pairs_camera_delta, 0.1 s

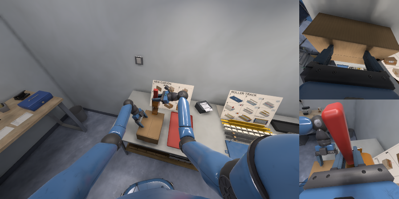R 41 -11 815, -85 6 52, 28 -78 56, 26. L -48 192 874, 51 70 50, 29 -69 67, 93. Base. Camera 882, 0 -70 -72

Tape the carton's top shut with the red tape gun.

R: position x=-6 y=+15 z=-9 rotation rx=+2.5 ry=+1.1 rz=-0.3 grip=-26 | L: position x=+0 y=+8 z=+7 rotation rx=+0.0 ry=-0.4 rz=+0.2 grip=+1 | base forward=+0 left=+0 turn_left=+0.0
